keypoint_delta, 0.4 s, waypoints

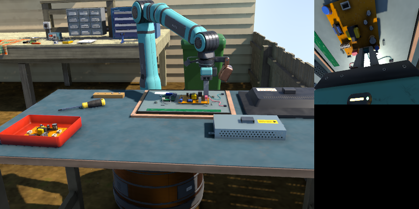R 201 399 1254, 1 100 0, 14 0 99, 16. Base. Camera 1296, -1 33 94, 100 4 0

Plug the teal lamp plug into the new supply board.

R500500500497500486502500515 B500500500
